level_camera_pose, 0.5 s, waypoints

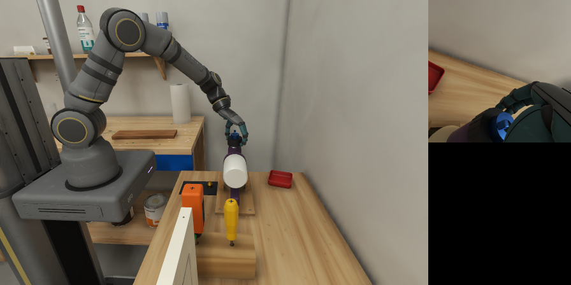R 69 278 690, 0 100 1, 70 1 -71, 57, tips 12 5 105, 18 74 106, 3 74 105. Base. Camera 486, -1 38 92, 100 2 0
R517570423500600501570501429057t500500500i500500500m500500500 B500500500

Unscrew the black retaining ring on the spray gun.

R517570423500600500495500400056
